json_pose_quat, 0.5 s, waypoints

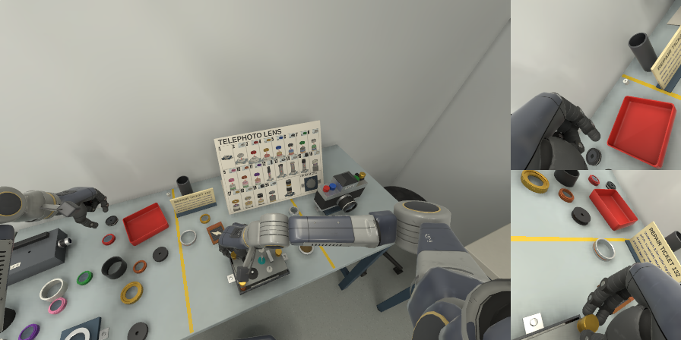R 383 27 73, 0 -1 -100, 53 85 -1, 11, tips 15 32 124, 24 60 125, 5 58 125, -10 43 56, -22 42 51. L 483 398 193, 0 0 -100, -99 17 0, 21, tips 15 -22 125, 15 -72 126, 6 -44 74, -10 -40 66, -21 -39 60. Base. Camera 115 -8 702, 70 -8 -71, -11 -99 0
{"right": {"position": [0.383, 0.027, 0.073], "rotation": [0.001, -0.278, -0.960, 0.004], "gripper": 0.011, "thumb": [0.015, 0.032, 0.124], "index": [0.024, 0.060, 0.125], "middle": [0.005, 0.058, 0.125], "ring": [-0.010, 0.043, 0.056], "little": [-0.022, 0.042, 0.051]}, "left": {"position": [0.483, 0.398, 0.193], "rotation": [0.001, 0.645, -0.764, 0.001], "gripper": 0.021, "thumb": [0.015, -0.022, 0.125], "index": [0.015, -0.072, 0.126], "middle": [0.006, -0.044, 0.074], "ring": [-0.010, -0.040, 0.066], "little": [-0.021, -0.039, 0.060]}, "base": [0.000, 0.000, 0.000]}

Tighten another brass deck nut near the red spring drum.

{"right": {"position": [0.383, 0.027, 0.074], "rotation": [0.001, -0.450, -0.893, 0.000], "gripper": 0.000, "thumb": [0.019, 0.068, 0.106], "index": [0.020, 0.042, 0.117], "middle": [0.006, 0.041, 0.116], "ring": [-0.010, 0.043, 0.055], "little": [-0.021, 0.041, 0.052]}, "left": {"position": [0.482, 0.398, 0.193], "thumb": [0.015, -0.022, 0.124], "middle": [0.006, -0.043, 0.074]}}
